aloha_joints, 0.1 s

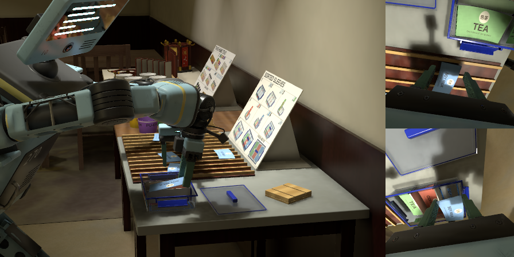R joints 139 4 -110 72 118 -86 42, 531 -6 81, -17 -7 -98, 35 -94 1, 56. L joints 110 51 -73 117 85 -99 -11, 466 231 53, 0 0 -100, -97 -26 0, 67. Torso joints 307. Base. Camera 807 -1562 625, -16 96 -25, 99 16 0
[1.917, 0.887, -1.279, 2.040, 1.485, -1.734, -0.186, 0.61, 2.426, 0.071, -1.917, 1.257, 2.059, -1.503, 0.730, 0.51, 0.307, 0.000, 0.000, 0.000]

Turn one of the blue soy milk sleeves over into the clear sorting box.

[1.920, 0.887, -1.277, 2.041, 1.488, -1.736, -0.185, 0.61, 2.414, 0.066, -1.945, 1.262, 2.057, -1.469, 0.727, 0.49, 0.306, 0.000, 0.000, 0.000]
